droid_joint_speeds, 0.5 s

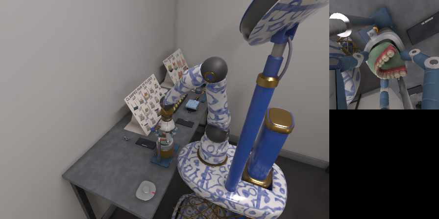R joints -78 12 -81 143 19 36 41, 327 1 132, 1 -1 -100, 52 -86 2, 64, tips 0 -39 143, 36 21 143, -33 20 142. Torso joints 582. Base. Camera -1 727 902, 35 -74 -58, -90 -43 0

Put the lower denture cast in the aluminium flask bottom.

[0.26, 0.08, 0.25, 0.02, 0.16, -0.07, -0.14, 0.65, 0.000, 0.000, 0.000, 0.000, 0.000, 0.000, 0.000, 0.000, 0.000, 0.000, 0.000, 0.000, 0.000]
